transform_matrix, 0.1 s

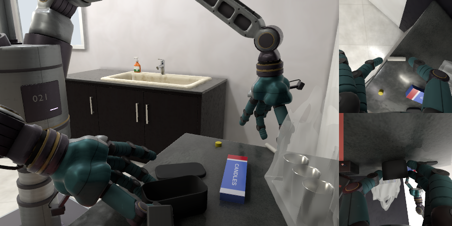R 797 -116 869, 42 70 -58, -81 58 11, 81, tips 0 -56 232, 37 49 235, 0 53 235, -37 126 231. L 918 407 865, 10 11 -99, 72 -70 0, 89, tips 0 60 232, 37 -162 209, 0 -57 235, -37 -162 209. Camera 1138 -535 1228, -56 78 -29, 81 58 0
right matrix: -0.412 -0.807 0.423 0.797 -0.417 0.580 0.700 -0.116 -0.810 0.112 -0.575 0.869; gripper: 0.081; thumb: 0.000 -0.056 0.232; index: 0.037 0.049 0.235; middle: 0.000 0.053 0.235; ring: -0.037 0.126 0.231
left matrix: 0.687 0.719 0.104 0.918 0.710 -0.695 0.114 0.407 0.154 -0.005 -0.988 0.865; gripper: 0.089; thumb: 0.000 0.060 0.232; index: 0.037 -0.162 0.209; middle: 0.000 -0.057 0.235; ring: -0.037 -0.162 0.209

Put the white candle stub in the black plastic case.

right matrix: -0.411 -0.807 0.423 0.797 -0.417 0.579 0.701 -0.116 -0.811 0.112 -0.575 0.870; gripper: 0.066; thumb: 0.000 -0.047 0.230; index: 0.037 0.043 0.234; middle: 0.000 0.044 0.234; ring: -0.037 0.125 0.232
left matrix: 0.687 0.719 0.106 0.918 0.709 -0.695 0.115 0.407 0.156 -0.003 -0.988 0.860; thumb: 0.000 0.061 0.232; index: 0.037 -0.165 0.206; ring: -0.037 -0.165 0.206
